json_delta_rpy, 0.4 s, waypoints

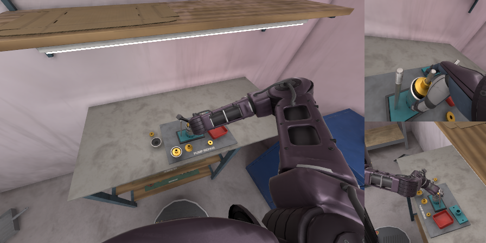R 503 -106 1006, 21 27 -94, 79 -61 0, 68, tips 12 -1 104, 20 79 105, 5 79 106, -8 33 56, -18 32 50. Base. Head -7 52. Camera 127 -11 1522, 62 -7 -78, -12 -99 0

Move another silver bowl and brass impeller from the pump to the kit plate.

{"arm": {"position": {"x": 0.0, "y": 0.0, "z": -6.0}, "rotation": {"roll": -0.5, "pitch": 0.1, "yaw": 0.7}, "grip": 0.74, "thumb": {"thumb_x": 0.0, "thumb_y": 7.0, "thumb_z": 1.0}, "index": {"index_x": 0.0, "index_y": -5.0, "index_z": 0.0}, "middle": {"middle_x": 0.0, "middle_y": -4.0, "middle_z": 0.0}, "ring": {"ring_x": 0.0, "ring_y": 0.0, "ring_z": -0.7}, "little": {"little_x": 0.5, "little_y": 0.0, "little_z": -0.2}}, "base": {"forward": 0.0, "left": -0.2, "turn_left": 0.0}, "head": {"pan": 0.4, "tilt": 0.1}}
